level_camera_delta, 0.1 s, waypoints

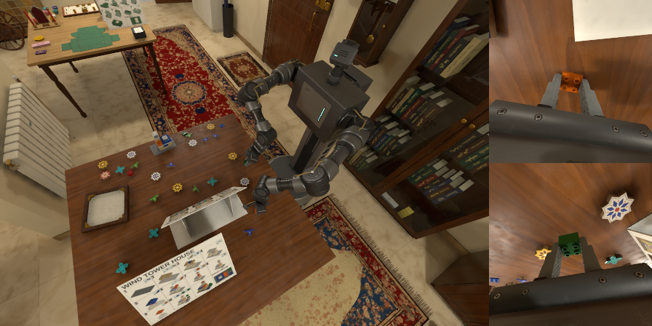R 65 1066 714, -34 94 3, -8 0 -100, 30. L 131 1144 432, 0 100 0, -18 0 98, 31. Base. Camera 1156, 4 83 55, 100 -5 0

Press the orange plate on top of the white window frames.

R501500500500500499470 L504485499500498500469 B500500500
